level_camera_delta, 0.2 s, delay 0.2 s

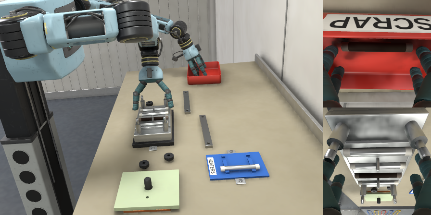R -72 457 1002, -1 91 -41, 100 0 -4, 108, tips 18 -62 131, 19 62 131, -19 61 132, -19 -61 132. L 138 500 1428, 41 91 -4, 9 0 100, 110, tips 18 63 131, 19 -63 131, -19 -61 131, -19 62 132. Base. Camera 530, -4 42 91, 100 9 0

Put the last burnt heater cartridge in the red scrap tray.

R516473476501500500500t500499501i500500500m500500500r500499499 L495459487500504500499t501499500i500500500m500499500r500500500 B500500500
